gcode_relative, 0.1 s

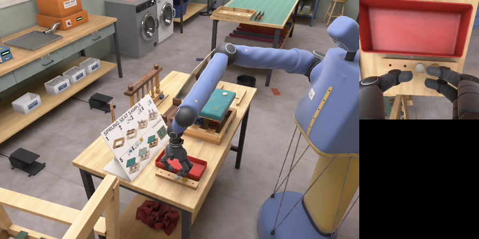R 893 175 925, 0 -1 -100, -86 51 0, 26, tips 0 -25 158, 15 24 160, -15 23 160. Base. Camera 961 1204 1992, -7 -81 -58, -100 8 0

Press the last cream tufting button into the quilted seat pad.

G91 G1 X0.3 Y0.3 Z-9.4
